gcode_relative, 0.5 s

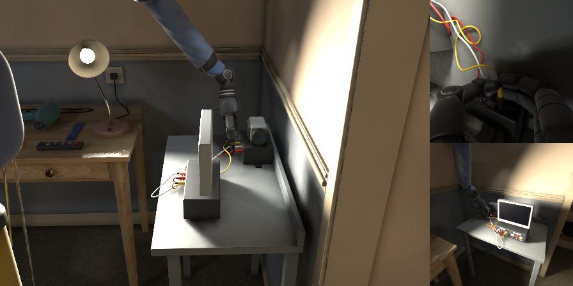R -115 -1056 35, -37 29 -88, 49 -74 -45, 1, tips 0 -15 159, 15 5 160, -15 13 162. Base. Camera -954 125 787, 55 -70 -46, -79 -62 0

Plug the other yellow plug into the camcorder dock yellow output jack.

G91 G1 X-4.0 Y-2.7 Z-0.3 A1.8 B1.5 C0.2 S0.0
M100 (thumb) 0.0 3.9 -2.5
M100 (index) 0.0 -3.4 -2.1
M100 (middle) 0.0 -3.1 -2.0
